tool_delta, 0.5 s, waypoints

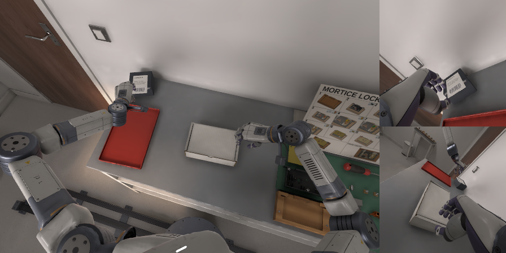R 192 806 308, -14 99 3, -91 -14 39, 27, tips 15 26 124, 21 68 125, 4 68 125, -13 68 121, -27 70 109. L -301 819 577, -3 88 47, 5 47 -88, 26, tips 15 -26 124, 21 -68 125, 4 -68 125, -12 -68 122, -28 -70 110. Base. Camera 946, -3 90 44, 100 4 0

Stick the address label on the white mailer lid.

R500500499500500500499t500501500i500500501m500501499r500500500l500500500 L515513542560501500492t500496500i500503500m500502500r500501500l500501500 B500500500
